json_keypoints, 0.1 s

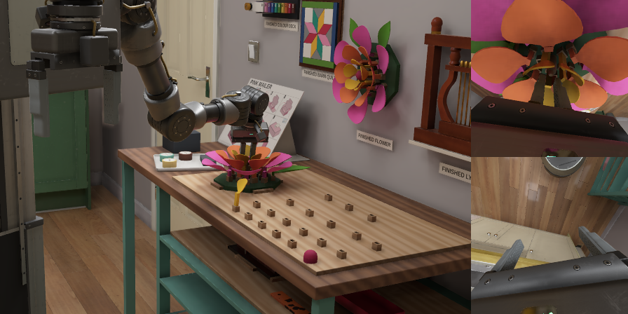R 505 -278 1261, 0 0 -100, 0 100 0, 110. L 14 833 930, -25 25 -93, -72 -70 0, 17. Base. Camera 1203 -893 1432, -57 79 -23, 81 59 2
{"right": {"points": [504.7, -277.9, 1380.6, 504.7, -342.9, 1260.6, 504.7, -212.9, 1260.6]}, "left": {"points": [44.5, 802.2, 1042.1, 1.1, 819.6, 930.0, 27.9, 845.7, 929.9]}, "base": [0.0, 0.0, 0.000]}

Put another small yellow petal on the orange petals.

{"right": {"points": [504.8, -278.3, 1380.5, 504.8, -343.2, 1260.5, 504.8, -213.2, 1260.5]}, "left": {"points": [48.1, 803.5, 1051.3, 4.7, 820.6, 939.2, 31.5, 846.6, 939.0]}}
